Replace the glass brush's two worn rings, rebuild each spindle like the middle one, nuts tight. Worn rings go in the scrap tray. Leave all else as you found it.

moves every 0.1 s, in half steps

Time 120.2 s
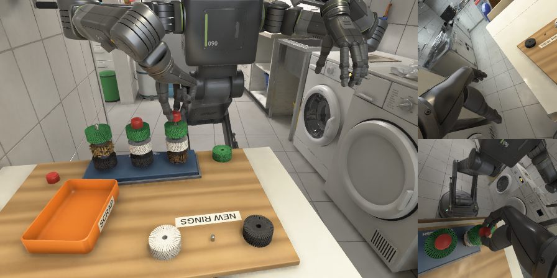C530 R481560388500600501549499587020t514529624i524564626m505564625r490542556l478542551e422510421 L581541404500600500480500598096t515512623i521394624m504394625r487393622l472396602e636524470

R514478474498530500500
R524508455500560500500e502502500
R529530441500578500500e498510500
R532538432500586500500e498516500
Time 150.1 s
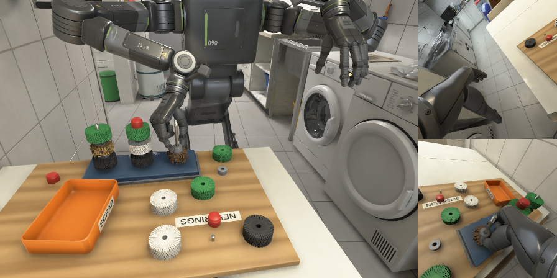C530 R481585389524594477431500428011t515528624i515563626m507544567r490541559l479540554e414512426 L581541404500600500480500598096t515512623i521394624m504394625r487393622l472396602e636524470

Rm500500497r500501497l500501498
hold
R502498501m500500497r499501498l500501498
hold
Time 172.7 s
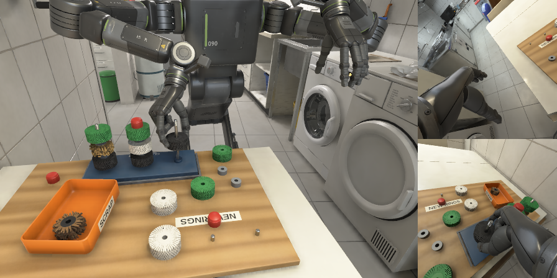C530 R481581389525594477431500428034t515513624i515579625m506545563r490543556l478542551e413509427 L581541404500600500480500598096t515512623i521394624m504394625r487393622l472396602e636524470

R500558500
R500544502
R499528502
R499512502
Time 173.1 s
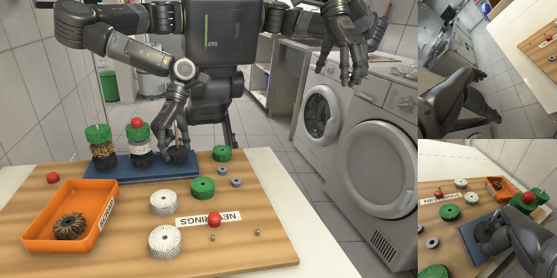C530 R481590389525594477431500428034t515513624i515579625m506545563r490543556l478542551e415514425 L581541404500600500480500598096t515512623i521394624m504394625r487393622l472396602e636524470

R500502502
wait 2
R500498502t501508499i500493499
R500496502t500499500i500499500
R500494502i500501500
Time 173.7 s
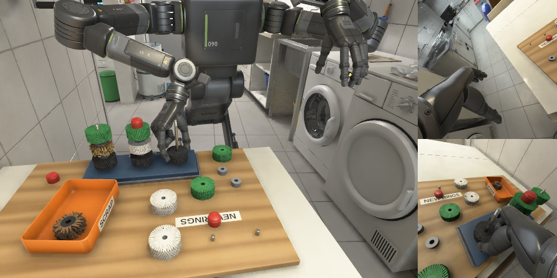C530 R481590389525594477431500428035t516513624i515580625m506545563r490543556l478542551e415515425 L581541404500600500480500598096t515512623i521394624m504394625r487393622l472396602e636524470

R500488500t500498500i500501500
R498470500t500498500i500502500e497480503
R499450502t500498500i500503500
R499426502t500493500i500508500m500499504r500499504l501498502
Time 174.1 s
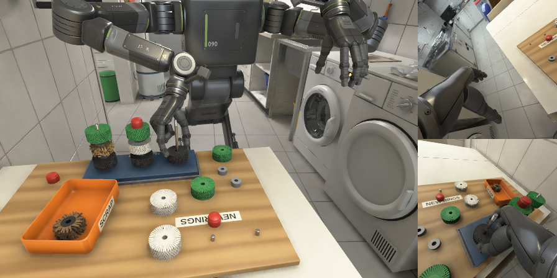C530 R481585389525594477431500428039t515510624i515583625m506545563r490543556l478542551e414511426 L581541404500600500480500598096t515512623i521394624m504394625r487393622l472396602e636524470

R500408502m500499506l501498503
R500398502m500500507r500498507l501498506e489450515
R504404499m500500506e495452512
R524432488m500500505r500501503l500499503e517466494
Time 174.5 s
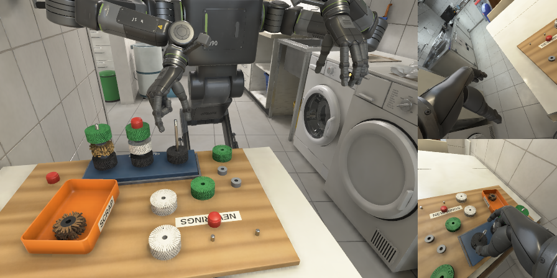C530 R481565389525594476431500428048t515504624i515589625m506544570r490541563l479539556e411502429 L581541404500600500480500598096t515512623i521394624m504394625r487393622l472396602e636524470

R549470475r500500502l500500502e545480472
R571504463m500500502r500500502l500500502e576494456
R580532459e585512452
R584544458e594524454
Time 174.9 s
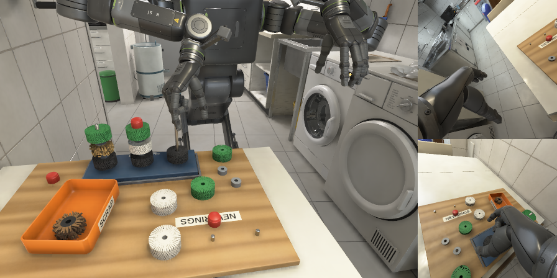C530 R494564382525594477431500428048t515504624i515589625m506544574r490541565l478539559e424500421 L581541404500600500480500598096t515512623i521394624m504394625r487393622l472396602e636524471

R582546459r500499501e589530461
R584542458e589532467
R579548462e586536474
R568558466e578540482
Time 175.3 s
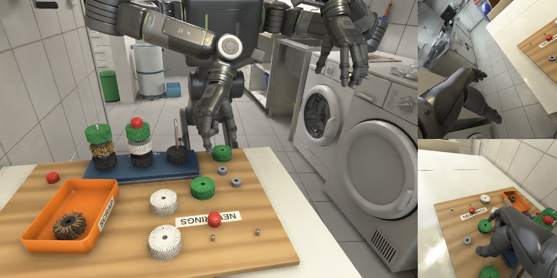C530 R512575373525594477431501428048t515504624i515589625m506544574r490540566l478539559e443507414 L581541404500600500480500598096t515512623i521394624m504394625r487393622l472396602e636524470

R551566473498502499500e567542489
R528562487
R509548496
R498522500
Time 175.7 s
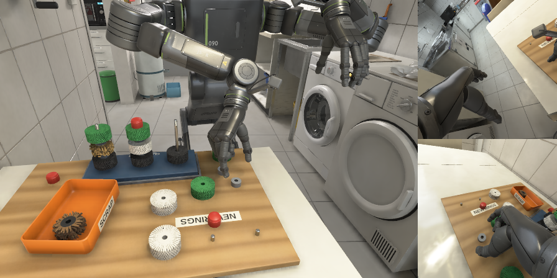C530 R520587369525594476430500428048t515504624i515589625m506544574r490540566l478539559e453515413 L581541404500600500480500598096t515512623i521394624m504394625r487393622l472396602e636524470

R496506501
hold
hold
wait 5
R496496501
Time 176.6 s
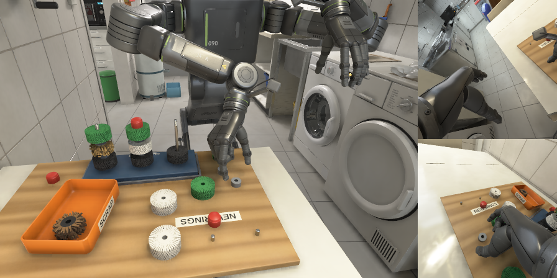C530 R519588369525594476430500428048t515504624i515589625m506544574r490540566l478539559e453516413 L581541404500600500480500598096t515512623i521394624m504394625r487393622l472396602e636524471

hold
hold
hold
R499522502t500506500i500494500
R497542503t500512500i500488500
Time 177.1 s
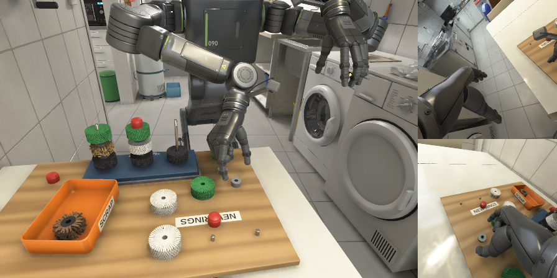C530 R519588369525594476430500428048t515504624i515589625m506544574r490540566l478539559e453516413 L581541404500600500480500598096t515512623i521394624m504394625r487393622l472396602e636524470

R497548503t499512500i500487500
R498534500t499511500i500489500e508516500
R498518500t500502500i500495500
Rt500502500i500497500
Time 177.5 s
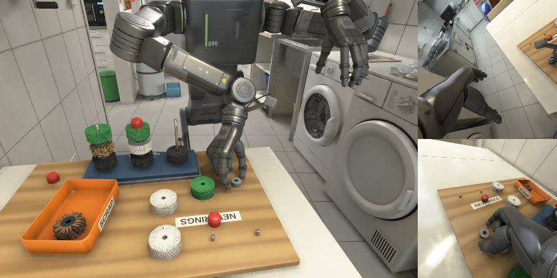C530 R519598369525594476430500428026t515518624i515574625m506544574r490540566l478539559e454521413 L581541404500600500480500598096t515512623i521394624m504394625r487393622l472396602e636524470

R499498502t500502500
R499498502t500504500
Ri500495500
Rt500503500
Rt500508500i500491500
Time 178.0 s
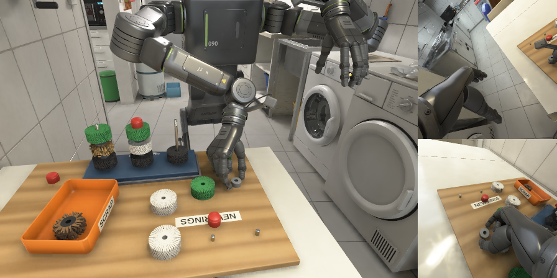C530 R519598369525594476430500428021t515521624i515570625m506544574r490540566l478539559e454521413 L581541404500600500480500598096t515512623i521394624m504394625r487393622l472396602e636524470

Rt500511500i501489500
Rt500511500i500495500
Rt500501500
Rt501504498i501493498
